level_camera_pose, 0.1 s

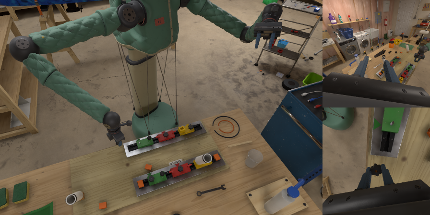R -256 1027 608, 0 100 -1, 64 0 -77, 28. L 454 527 806, -37 29 -88, -86 26 45, 44. Base. Camera 1124, -1 76 64, 100 1 0
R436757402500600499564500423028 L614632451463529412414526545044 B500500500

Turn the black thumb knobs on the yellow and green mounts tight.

R444756403500600500574500433001 L607643449471541414410518539044
